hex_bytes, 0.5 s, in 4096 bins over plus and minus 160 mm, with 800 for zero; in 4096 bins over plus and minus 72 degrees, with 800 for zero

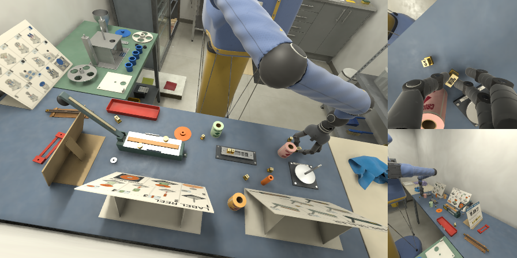R 675 781 461, 0 100 0, 67 0 -74, 21, tips 0 -18 177, 15 39 178, -15 14 178. Base. Camera 825, 9 82 57, 99 -11 0

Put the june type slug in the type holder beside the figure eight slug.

7F67F3707800800800F51800800800800800800800800800800800800
